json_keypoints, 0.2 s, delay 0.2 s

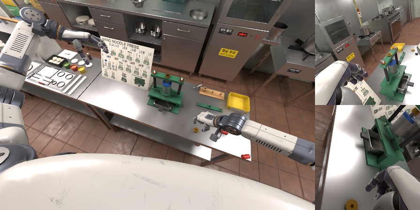R 421 -186 846, 0 0 -100, 66 75 0, 29, tips 15 17 124, 15 77 126, 6 44 75, -10 40 66, -22 39 60. L 567 375 1143, -14 -42 -90, -59 76 -26, 90, tips 15 6 124, 20 -99 125, 4 -99 125, -12 -99 121, -28 -99 105. Base. Head 9 58. Camera 118 11 1506, 52 8 -85, 16 -99 0
{"right": {"points": [421.2, -186.6, 966.1, 404.8, -204.8, 846.1, 436.8, -168.2, 846.0], "thumb": [15.4, 16.9, 124.3], "index": [15.2, 77.3, 125.5], "middle": [6.4, 43.6, 74.7], "ring": [-9.6, 40.3, 66.4], "little": [-21.5, 39.0, 60.0]}, "left": {"points": [583.9, 425.8, 1250.8, 533.8, 417.2, 1129.0, 599.2, 333.5, 1157.8], "thumb": [14.9, 5.8, 124.4], "index": [20.4, -99.2, 125.2], "middle": [4.2, -99.4, 125.2], "ring": [-12.1, -99.4, 121.4], "little": [-28.2, -99.1, 105.1]}, "base": [0.0, 0.0, 0.000], "head": [0.157, 1.012]}

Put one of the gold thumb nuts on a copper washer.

{"right": {"points": [421.4, -186.1, 922.4, 404.9, -204.3, 802.5, 437.1, -167.6, 802.4], "thumb": [15.3, 16.8, 124.3], "index": [15.3, 77.7, 125.5], "middle": [6.4, 43.7, 74.8], "ring": [-9.6, 40.3, 66.6], "little": [-21.3, 39.0, 60.0]}, "left": {"points": [583.9, 425.8, 1250.8, 533.8, 417.2, 1128.9, 599.3, 333.4, 1157.7], "thumb": [15.0, 6.1, 124.4], "index": [20.5, -100.0, 125.2], "middle": [4.3, -98.8, 125.1], "little": [-27.9, -98.6, 105.1]}, "head": [0.155, 1.011]}
